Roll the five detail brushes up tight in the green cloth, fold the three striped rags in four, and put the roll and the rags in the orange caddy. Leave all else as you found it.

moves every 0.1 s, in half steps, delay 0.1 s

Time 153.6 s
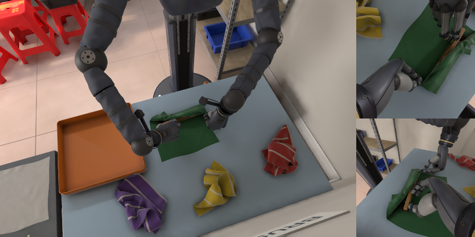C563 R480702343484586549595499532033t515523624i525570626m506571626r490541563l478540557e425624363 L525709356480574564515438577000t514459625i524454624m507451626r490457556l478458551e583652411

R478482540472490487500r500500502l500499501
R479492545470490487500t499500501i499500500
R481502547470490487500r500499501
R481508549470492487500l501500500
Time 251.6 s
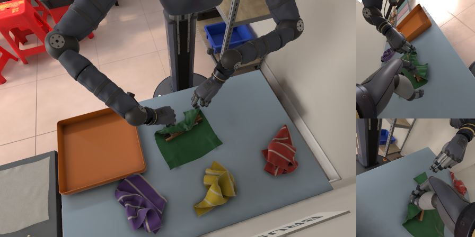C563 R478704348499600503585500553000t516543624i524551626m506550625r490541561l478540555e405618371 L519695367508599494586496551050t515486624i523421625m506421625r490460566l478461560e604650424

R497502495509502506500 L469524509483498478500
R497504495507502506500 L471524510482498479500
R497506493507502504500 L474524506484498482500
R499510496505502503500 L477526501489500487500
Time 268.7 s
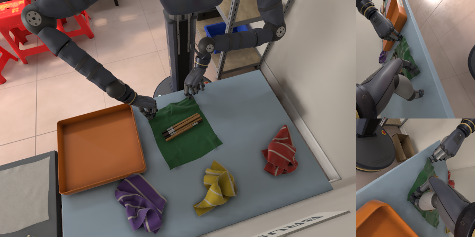C563 R459712358507592461588513546000t514542624i523545624m507550624r490543556l478541551e384611393 L514710390530592475583488555050t515486624i523422625m506421625r490460566l478461560e596663438

L496510516i502499501
R494510507 L497512512
L498512508i502497501
Li503496501
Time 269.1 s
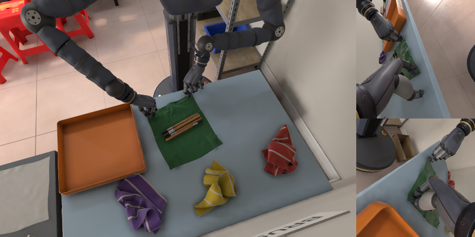C563 R458712359507592461588513546000t514542624i523545624m507550624r490543556l478541551e384611393 L513710392530592474583489555049t515486624i523424625m506421625r490460566l478461560e596664439

L501512506
Li503495501
Li503494501
hold
Li503493500
Li503493500
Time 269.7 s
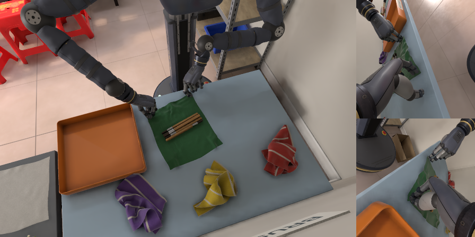C563 R458712360507592461588513546000t514542624i523545624m507550624r490543556l478541551e384611393 L512710393529592474583489555049t515486624i524423625m506421625r490460566l478461560e596664439

Li503492500
hold
hold
hold
Li503494501
hold
hold
hold
hold
hold
hold
Li502495500
hold
hold
hold
Li502495501
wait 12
Li502495501
hold
hold
R497500503 L504504501
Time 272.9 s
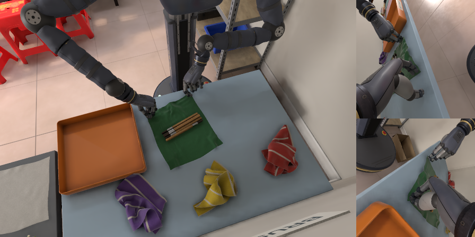C563 R458712360507592461588513546000t514542624i523545624m507550624r490543556l478541551e384611393 L512710393529592474583489555050t515486624i524421626m506421625r490460566l478461560e596664439

R497490503 L504494501i502495500
R502480500 L503484495503500497500
R509472498t502513495m499495498 L505472487504500499500i500500499
R515468495502500500500t501500500i501506502m500507502r500499502l500499501 L510468476505500503500i499504500
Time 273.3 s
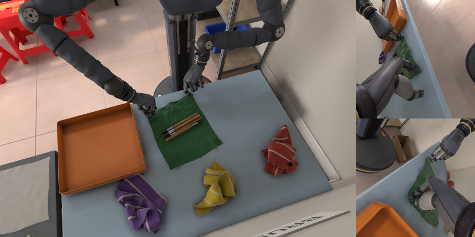C563 R458709360507592462588513546000t515543624i524547625m507550624r490543556l478541551e383610394 L513708392531592476583487554053t515486624i525416626m506421625r490460566l478461560e596664438

R521466490506502499500t500474503i504528504m502530503r500498506l501499503 L514468464507502506500i498504500
R524470485508502500500t501460502i503547502m501541502r500499506l501498507 L519474451508502508500
R526476484508500500500t500457500i500541499m499533500r500498508l501499505 L522478441510502510500
R529480482509502498500i498524497m498522497 L525482438511500513500
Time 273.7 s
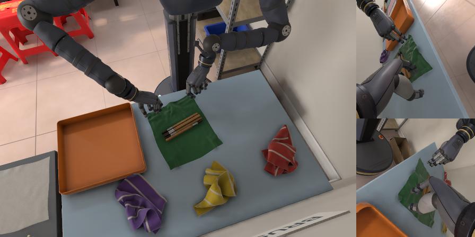C563 R463702358506594465588511546050t515515627i527578629m508582628r490542561l479540556e383609393 L516701384526595481584488553051t515486624i524420626m506421625r490460566l478461560e599660433

R531482482511502498500t500488498i497514497m499510498l500500502 L525484436511500513500
R531484481508502500500i498511497 L525488436509502512500
R530486478508502500500i499510497l500500502 L523490436509502512500
R532490477509502498500i500507497 L522494433509500512500
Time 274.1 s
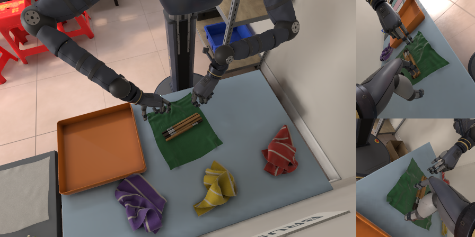C563 R469698354507596472589507545083t515497625i524594628m506597625r490540566l479539558e387610389 L521698370517598489586491551051t515486624i523420626m506421625r490460566l478461560e603653427

R533494475509504498500i501505498 L518498432510500510500
R533498475506504499500i501505498 L515504434510500510500
R531502472506504499500 L513508433508500510500
R533504471507504497500 L511510433508500508500
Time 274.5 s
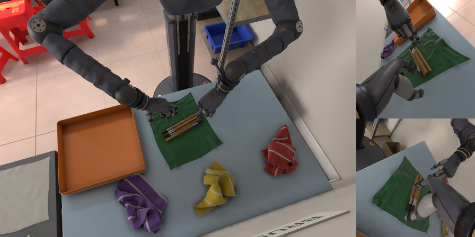C563 R476697349507597477590504543084t515497625i524596627m507597625r490540566l479539559e392613383 L525698356509600496586494550051t515486624i523420626m506421625r490460566l478461560e603649421

R533504471505504497500i500504498e531510470 L511512433508500508500
R533504471505504497500i500504498 L512512431508500510500
R533506471504504499500i500504498 L511512433508500508500
R535508473504504499500i500504498 L509514436506500508500
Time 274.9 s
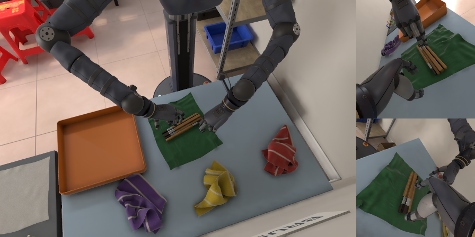C563 R484698342508598482591500540085t515497625i524596627m507597625r490540566l479539559e398616377 L527701341502600503587497550051t515486624i523420626m506421625r490460566l478461560e597646413

R539508474504504499500i500504498 L505518442506500508500
R544510477504502499500i500504498 L500520447505500505500
R548514480502502499500i501504498 L496522454503500503500
R546522488i501504498 L492526463
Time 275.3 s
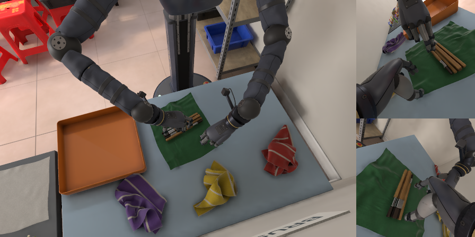C563 R493700337509598485592498539084t515497625i523596627m507597625r490540566l479539559e406620372 L527705329497600508587498549051t515486624i523420626m506421625r490460566l478461560e586644405

R543530493i501504498 L489528475
R535532498i500505498 L491524484e469490485
R524532502i500505498 L494516488e480488487
R514528503 L497510495e490492491
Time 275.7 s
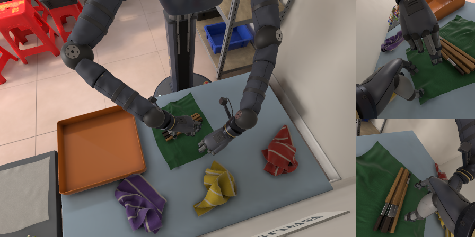C563 R501707335509599485592498538084t515497625i524596627m507597625r490540566l479539559e415625368 L525710323497600509587498550051t515486624i523420626m506421625r490460566l478461560e576641400

R505522503 L498508500e495494497
Le500496498
R500504500
hold
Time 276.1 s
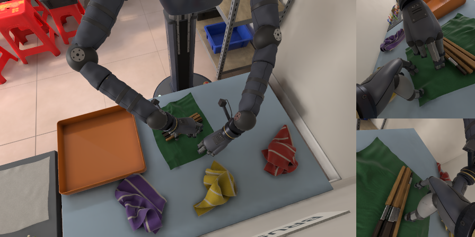C563 R502710336509598485592498538085t515497625i523596627m507597625r490540566l479539559e417628368 L525711323497600509587498550051t515486624i523420626m506421625r490460566l478461560e574640399

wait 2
R500500502
hold
R500500502502500499500 L500502500
Le503492497
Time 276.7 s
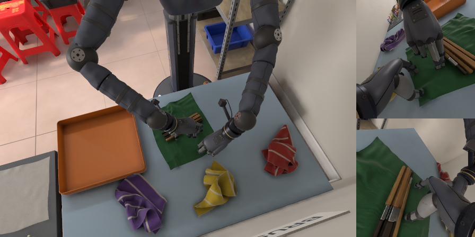C563 R502711336509598485592498538085t515497625i523596627m507597625r490540566l479539559e417628368 L525711323497600508587498550051t515486624i523420626m506421625r490460566l478461560e574640399

R500500502500500498500 L500502500
R497502503
R497502505500500498500 L500504502
R496500507
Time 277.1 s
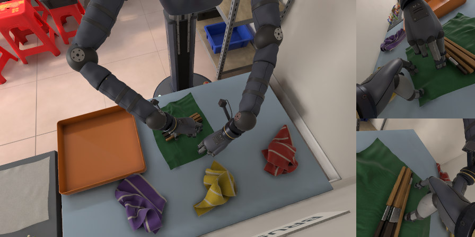C563 R502711336510598486592496538085t515497625i523596627m507597625r490540566l479539559e417628369 L525712323497600508587499550051t515486624i523420626m506421625r490460566l478461560e574639398

R496500509
R495500511
R493500513
R493500513e492492500
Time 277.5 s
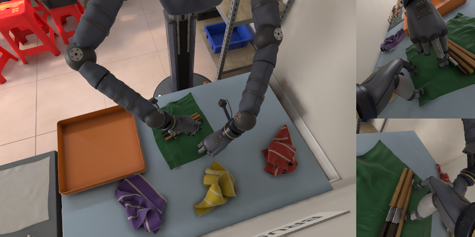C563 R501711338511598486592495538085t515497625i523596627m507597625r490540566l479539559e415628369 L525712323497600508587499550050t515486624i523420626m506421625r490460566l478461560e574639398

R493500513
R495500511
R495500513i500503498 Lm500499500
R493500513i500503498
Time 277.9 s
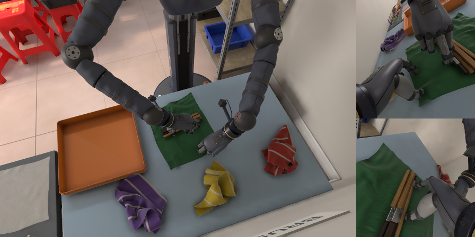C563 R500711341511598486592495538085t515497625i523596627m507597625r490540566l479539559e413627370 L525712323497600508587499550050t515486624i523420626m506421625r490460566l478461560e574639399

R493500511i500503498 Lm500499501
R493500513 Lm500499501
R495500513i501504498
R495500511t500503500i501507498m500498500
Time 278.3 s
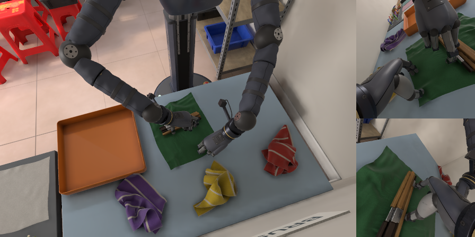C563 R498711344511598486592495538084t515497625i523595627m507597625r490540566l479539559e411626371 L525712323497600508587499550051t515486624i523420626m506421625r490460566l478461560e574639399

R496500509t500509501i500504499m500495500r500500498l500500498
R494500507t500515501i500501500m500493500r500500497
R497500505t500497500i500504499m500502500r500500501l500500501 Lm500498501
R499500504i501502498
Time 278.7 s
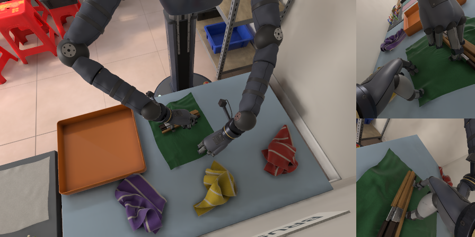C563 R497711346511598486592495538075t515505625i523597627m506592625r490540564l478540558e410626372 L525712323497600508587499550051t515486624i523420626m506421625r490460566l478461560e575639399

hold
Ri500499499
Rt500501500i500501500m500499500
Rt500508501i500498501m500496500r500500498l501500498
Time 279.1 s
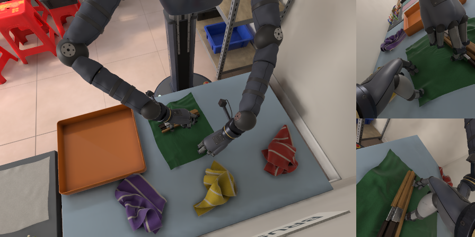C563 R497711346511598486592495538085t515497625i524598625m507597625r490540566l478539560e409626372 L525712323497600508587499550051t515486624i523420626m506421625r490460566l478461560e575639399

Rt501514501i500495502m500493500r500500497
Rl501500497
Rt500503500i500498500m500499500r500500497 Lt500501500m500497501
R500494498t500496500m500502500r500500497l500500498 L501498502
